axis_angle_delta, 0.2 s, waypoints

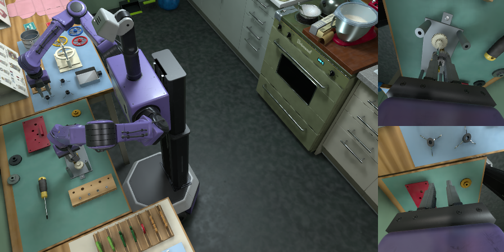R 442 -330 141, 0 0 -100, -100 0 0, 28. L 419 66 85, 1 -18 -98, 100 8 -1, 18. Base. Camera 289 988 1309, -28 -54 -79, -90 44 1

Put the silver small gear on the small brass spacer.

right position: 0.0 0.0 0.0
left position: 0.0 0.0 -2.0; rotation: -0.30 -0.94 0.18 0.2; gripper: 0.0
base: 0.0 0.0 0.0
